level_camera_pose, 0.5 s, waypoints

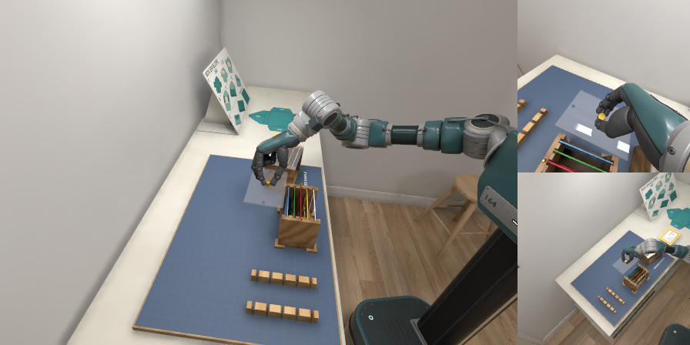R 53 461 575, -7 93 -36, -99 -3 12, 10, tips 15 32 124, 23 56 125, 6 58 125, -10 42 56, -22 41 51. Base. Camera 642, 4 61 79, 100 -6 0
R513615394493593464401497512010t500500500i500500500m500500500r500500500l500500500 B500500500

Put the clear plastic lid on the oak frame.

R536618391493594466401497511000t501511497i499494498m500494497r500501499l501499501
